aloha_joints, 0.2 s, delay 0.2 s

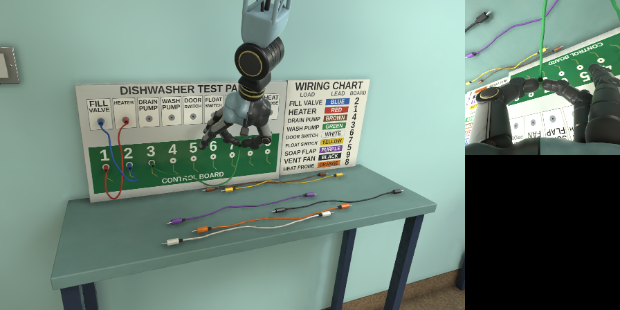R joints -37 50 -30 117 1 -4 -22, 735 55 180, 45 -24 -86, 70 69 17, 5, tips 0 -19 158, 30 95 176, 0 9 162, -30 95 177. Torso joints 705. Camera 117 626 450, 70 -62 -34, -66 -76 3
[-0.639, 0.875, -0.516, 2.046, 0.010, -0.078, -0.378, 0.03, 0.000, -0.019, 0.158, 0.030, 0.095, 0.176, 0.000, 0.009, 0.162, -0.030, 0.095, 0.177, 0.705]

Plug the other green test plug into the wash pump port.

[-0.377, 0.742, -0.261, 2.019, -0.366, -0.126, -0.496, 0.00, 0.000, -0.002, 0.147, 0.030, 0.094, 0.176, 0.000, -0.019, 0.141, -0.030, 0.095, 0.177, 0.705]
